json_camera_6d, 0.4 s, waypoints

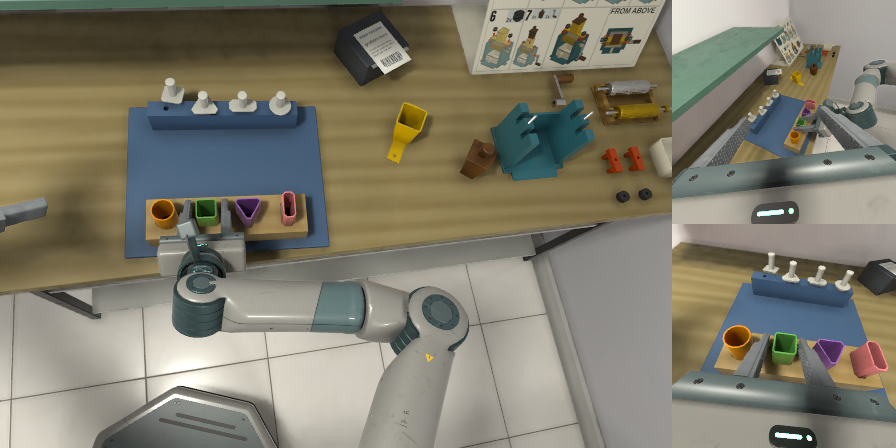R -233 -29 883, -18 -54 82, 98 -5 19, 52. L -374 -70 553, 61 -28 74, 60 78 -20, 128. Base. Camera 1773, 16 -32 -94
{"right": {"position": [-0.233, -0.029, 0.883], "rotation": [0.061, -0.840, -0.539, 0.982, -0.047, 0.185], "gripper": 0.052}, "left": {"position": [-0.374, -0.070, 0.553], "rotation": [0.516, -0.565, -0.643, 0.597, 0.776, -0.203], "gripper": 0.128}, "base": [0.000, 0.000, 0.000]}

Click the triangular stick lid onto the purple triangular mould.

{"right": {"position": [-0.230, -0.081, 0.842], "rotation": [0.081, -0.840, -0.537, 0.984, -0.018, 0.175], "gripper": 0.047}, "left": {"position": [-0.374, -0.070, 0.553], "rotation": [0.517, -0.566, -0.642, 0.597, 0.776, -0.203], "gripper": 0.128}, "base": [0.000, 0.000, 0.000]}
